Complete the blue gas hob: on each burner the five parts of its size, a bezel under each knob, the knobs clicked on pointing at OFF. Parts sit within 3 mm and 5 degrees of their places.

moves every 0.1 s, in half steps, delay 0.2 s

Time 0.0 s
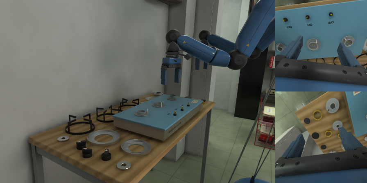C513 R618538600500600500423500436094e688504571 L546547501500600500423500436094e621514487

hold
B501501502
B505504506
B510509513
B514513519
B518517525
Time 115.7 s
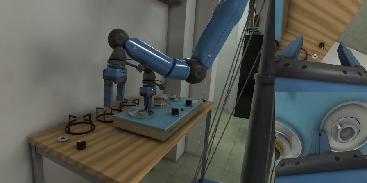C513 R518584498500600500445500416009e590518531 L482555428494600498469496405094e559525443

R500500500
R500490500
R502472501500500500540
R504446505500500500540
R511428516500500500540
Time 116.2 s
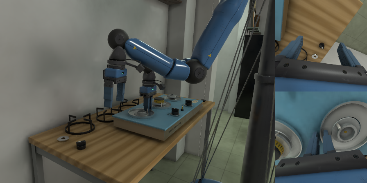C513 R518583498500600500445500416015e590518530 L482555427494600498469496405094e559525443

R528434542500502500540
R548452572500504500536
R563470593500506500500
R572484606500506500500
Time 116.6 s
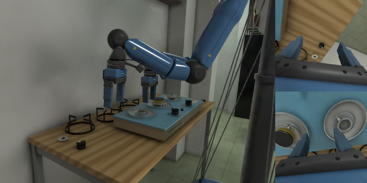C513 R520570502500600500445500417072e594521533 L481555427494600499469497405094e559525443

R575490609499506502500
R574490607500506504500
R574490607500508507500
R576490608502508508500
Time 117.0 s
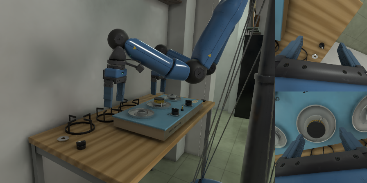C513 R535565524498600499441498419094e610529544 L482555428494600498469497405094e559525443

R577490606503508506500
R577490606504510505500
R578490607504510505500
R580490608505508503500
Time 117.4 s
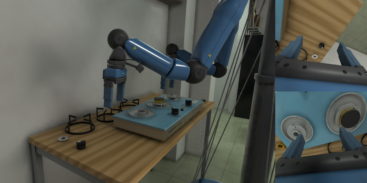C513 R551562548492600499437494423094e630533551 L482555427494600499469497405094e559525443

R581490606506508501500
R581490606507510500500
R581488606510510499500
R582488604510508499500
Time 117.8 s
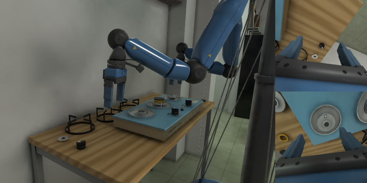C513 R569560571489599502432494427094e645533549 L482555428494600498469497405094e559525443

R585490604510506499500
R583490603509506496500
R575490593509506496500
R564492580509506496500
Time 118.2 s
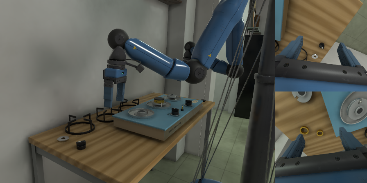C513 R587557594489599508428497431094e648532541 L482555427494600499469497405094e559525443

R546496555
R529498533505502496500
R516498516
hold
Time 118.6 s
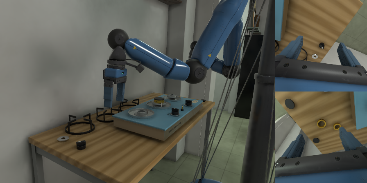C513 R600555610491599513425502433094e643533541 L482555428494600498469497405094e559525443

hold
hold
B500503496
B500511486
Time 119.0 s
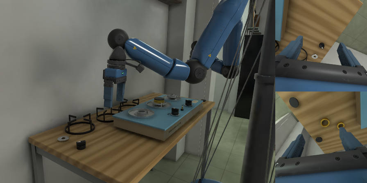C513 R602555612492599515425504434094e642533542 L482555427494600498469497405094e559525443

B501522471
B502533456
B502541445
B503547438
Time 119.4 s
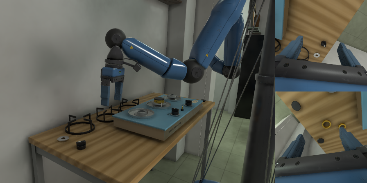C513 R606556610493599514422503437094e642533537 L477554431493600498464496407094e555525442

B503549435
B504549435
B503545439
B503539446
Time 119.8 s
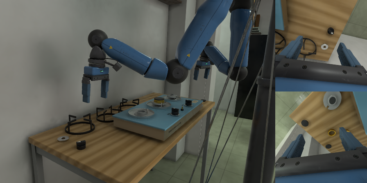C513 R619555595496599516412504453094e641533517 L459555442493600500448497415094e537525440

B502530458
B501520472
B500508487
hold
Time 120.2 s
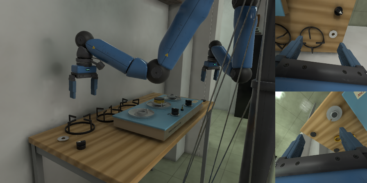C513 R627555580499599517405504468094e637533500 L444555457494600501434497425094e522525442

hold
hold
hold
hold
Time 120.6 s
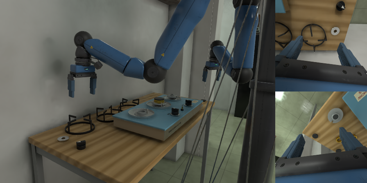C513 R629555579499599517405504470094e636533498 L443555459494600501433496426094e520525442

R490508497498488499460 L491510492499502497470 B500500500
R485522498494474499460 L487520490500504496500
R480536502490452497460 L477534484500510496500
R476546502489430496500 L463548476499518497500
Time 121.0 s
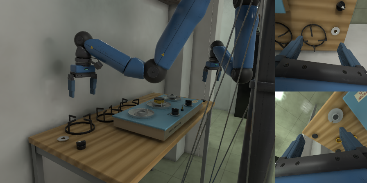C513 R628556579498599516406504467094e636533498 L443556459494600501432497427094e519524442

R472544500488422493500 L448566467498528496500
R473538498491420492470 L440580460498536496500
R478536498492420493500 L438586459499536497500
R479536499493420491500 L445588463499530497500
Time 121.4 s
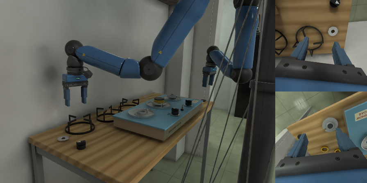C513 R623565579497600506432502427068e637533501 L435567454498600501423499437064e514521441

R483536501495420488500 L465582477500518500500
R482536503497420489500 L487570490499506502500
R482536503499420490500 L498552499
R481538505501420491500 L500530500
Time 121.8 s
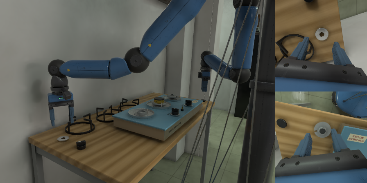C513 R618573579503600500487501401053e637533504 L424586446501600501411501455064e502514439

R476542505505420491500 L500514500
R475544504507424492500
R477536503504442493500
R484526504502464497500
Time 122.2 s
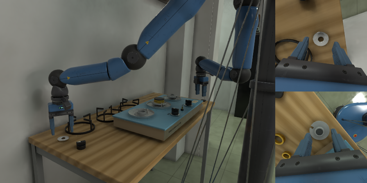C513 R614582580509599505547500412053e638533503 L424594446501600500411501455064e499511439

R492514502502484501500
R499504502502496501500
hold
hold
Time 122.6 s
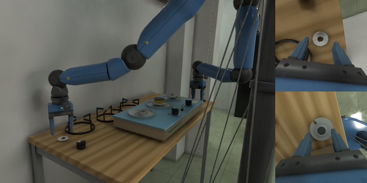C513 R610588581510599510572500430053e639533503 L423594446500600500411500455064e499512439

R503512499
R504524500
R504530500
R503528502
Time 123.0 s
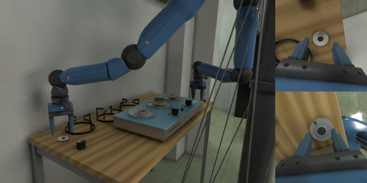C513 R610590581510599510572500431053e639533503 L423594446500600500411500455064e499512439

R502524501
R500518500
hold
R500502500
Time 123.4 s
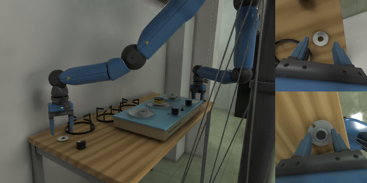C513 R611596581510599510572500430053e639533503 L423594446500600500411500455064e499512439

R500500500500500500473
hold
hold
hold
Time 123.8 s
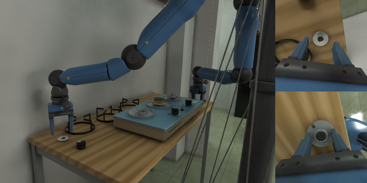C513 R611597581510599510572500430052e639533503 L423594446500600500411500455064e499512439

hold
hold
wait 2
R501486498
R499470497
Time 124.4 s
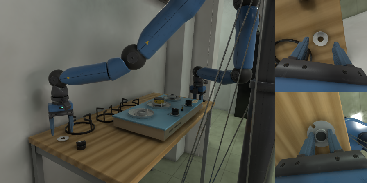C513 R611597581510599510572500430035e639533503 L423594446500600500411500455064e499512439

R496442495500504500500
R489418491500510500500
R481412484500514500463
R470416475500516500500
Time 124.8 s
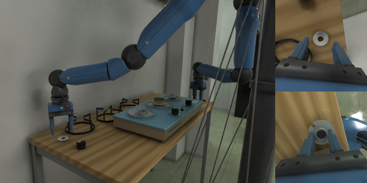C513 R610588580510599510570500429036e639533502 L423594446500600500411500455064e499512439

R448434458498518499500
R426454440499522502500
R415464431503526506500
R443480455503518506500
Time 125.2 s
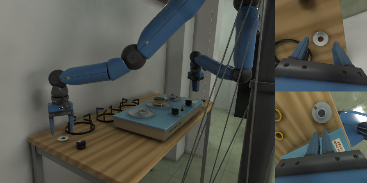C513 R601571573511599509561500420004e639533504 L423594446500600500411500455064e499512439

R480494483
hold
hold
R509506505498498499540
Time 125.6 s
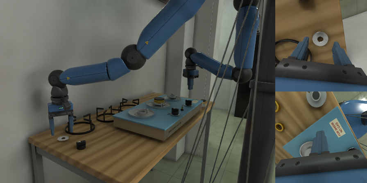C513 R591567565509599510552504415000e640533505 L423594446500600500411500455064e499512439

R517512510498496496540
R533522519496492495540
R549534531498486496540
R563546542498480499540
